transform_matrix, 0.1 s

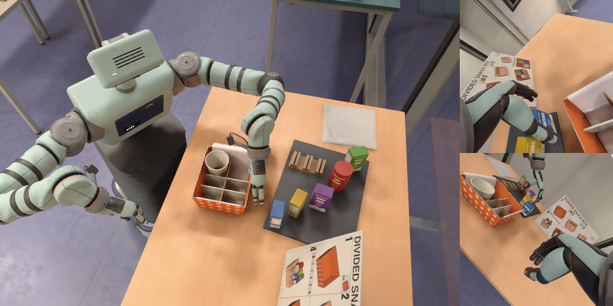R 498 -221 194, 0 0 -100, 76 64 0, 14, tips 13 26 104, 17 53 105, 4 53 105. L 630 107 153, 1 2 -100, -82 58 0, 74, tips 12 4 105, 18 -83 106, 3 -83 105. Base. Camera 957 -244 1023, -45 35 -82, 64 77 -2
right matrix: -0.644 0.765 0.000 0.498 0.765 0.644 0.000 -0.221 0.000 0.000 -1.000 0.194; gripper: 0.014; thumb: 0.013 0.026 0.104; index: 0.017 0.053 0.105; middle: 0.004 0.053 0.105
left matrix: -0.578 -0.816 0.013 0.630 -0.816 0.578 0.022 0.107 -0.026 0.002 -1.000 0.153; gripper: 0.074; thumb: 0.012 0.004 0.105; index: 0.018 -0.083 0.106; middle: 0.003 -0.083 0.105
base: 0.000 0.000 0.000

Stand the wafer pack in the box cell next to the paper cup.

right matrix: -0.644 0.765 -0.003 0.499 0.765 0.644 0.000 -0.221 0.002 -0.002 -1.000 0.193; thumb: 0.013 0.025 0.104
left matrix: -0.661 -0.751 0.006 0.654 -0.750 0.661 0.011 0.118 -0.012 0.003 -1.000 0.146; thumb: 0.013 0.004 0.105
